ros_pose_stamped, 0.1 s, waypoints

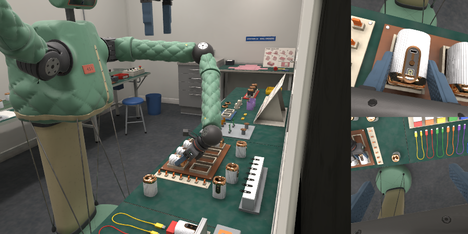R 675 -400 615, 0 0 -100, 0 -100 0, 110. L 603 -58 40, -72 6 -70, 8 100 0, 49. Camera 958 -1064 624, -33 89 -33, 94 34 -3
right_pose: {position: {x: 0.6753, y: -0.4004, z: 0.6152}, orientation: {x: -1.000, y: 0.000, z: 0.001, w: 0.001}}
right_gripper: {position: 0.1100}
left_pose: {position: {x: 0.6027, y: -0.0582, z: 0.0400}, orientation: {x: -0.038, y: -0.920, z: -0.016, w: 0.389}}
left_gripper: {position: 0.0490}

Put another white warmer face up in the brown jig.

right_pose: {position: {x: 0.6755, y: -0.4012, z: 0.6152}, orientation: {x: -1.000, y: 0.000, z: 0.001, w: 0.001}}
left_pose: {position: {x: 0.6021, y: -0.0587, z: 0.0394}, orientation: {x: -0.038, y: -0.920, z: -0.017, w: 0.389}}
left_gripper: {position: 0.0578}
